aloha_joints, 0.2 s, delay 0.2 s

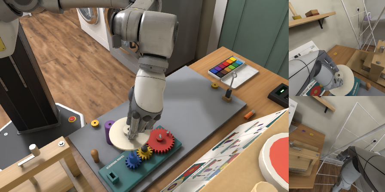R joints 100 43 -64 103 -108 94 -100, 562 7 291, 0 0 -100, 100 0 0, 104, tips 9 -10 133, 25 112 135, 7 113 135, -11 113 131. L joints 29 84 -15 105 95 -62 22, 614 454 196, -5 -33 -94, -98 17 0, 13, tips 15 -30 135, 17 -69 135, 7 -49 67, -11 -47 60. Torso joints 593. Camera 961 406 651, -68 17 -71, 27 96 -3
[0.501, 1.459, -0.255, 1.840, 1.660, -1.086, 0.380, 0.12, 0.015, -0.030, 0.135, 0.017, -0.069, 0.135, 0.007, -0.049, 0.067, -0.011, -0.047, 0.060, 1.751, 0.746, -1.120, 1.803, -1.878, 1.647, -1.746, 1.00, 0.009, -0.010, 0.133, 0.025, 0.112, 0.135, 0.007, 0.113, 0.135, -0.011, 0.113, 0.131, 0.593]

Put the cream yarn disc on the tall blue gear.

[0.488, 1.451, -0.259, 1.841, 1.648, -1.073, 0.377, 0.00, 0.015, -0.041, 0.132, 0.018, -0.059, 0.134, 0.007, -0.048, 0.068, -0.011, -0.047, 0.060, 1.751, 0.746, -1.120, 1.802, -1.878, 1.647, -1.746, 1.00, 0.009, -0.010, 0.133, 0.025, 0.112, 0.135, 0.007, 0.113, 0.135, -0.011, 0.113, 0.131, 0.593]
